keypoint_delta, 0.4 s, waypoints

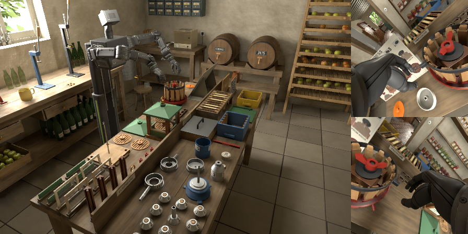R -125 676 1857, 3 100 -1, 88 -3 -48, 24, tips 13 21 104, 20 58 105, 5 58 105, -9 34 55, -18 32 49. L -6 677 2094, 2 100 -1, -90 2 43, 25, tips 13 -21 104, 20 -58 105, 6 -58 105, -9 -35 54, -18 -33 49. Base. Camera 907, -1 47 88, 100 2 0

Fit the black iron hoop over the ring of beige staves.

R434471498499499499491501504t500500500i500499500m500500500r500500501l500500500 L460471554504500499496500502t500500500i500500500m500500500r500500501l501500500 B500500500
